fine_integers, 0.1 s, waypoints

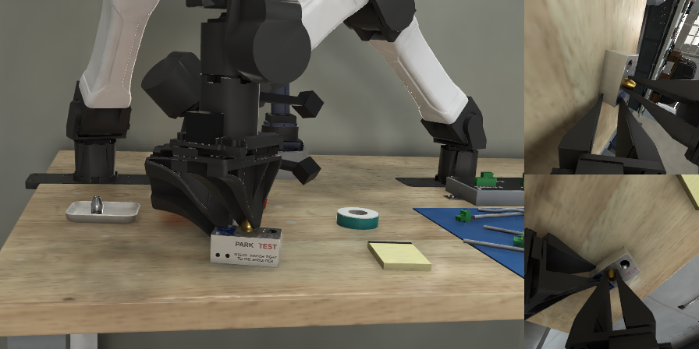R 438 -127 44, 3 1 -100, 67 74 3, 13. L 416 -151 26, 82 -22 -53, 51 -16 85, 25. Camera 1105 -252 226, -96 20 -20, 19 98 5
43776,-12689,4420,11263,29070,299,1318,41642,-15057,2553,17899,13435,7651,2507

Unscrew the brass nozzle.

43748,-12723,4423,1511,31009,188,1132,41558,-15065,2528,17977,13431,7561,2426
